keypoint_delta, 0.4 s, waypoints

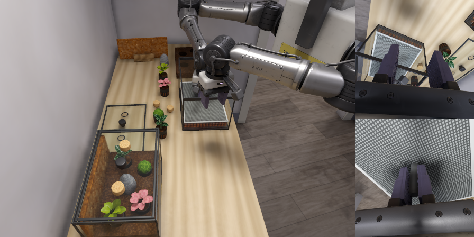R 111 658 835, 0 100 1, -98 0 21, 13. L 114 493 589, 0 100 0, -95 0 -31, 48. Base. Camera 739, 0 70 72, 100 0 0

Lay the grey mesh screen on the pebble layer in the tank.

R499509502515500494486500501 L500500500500501501500501501 B500500500
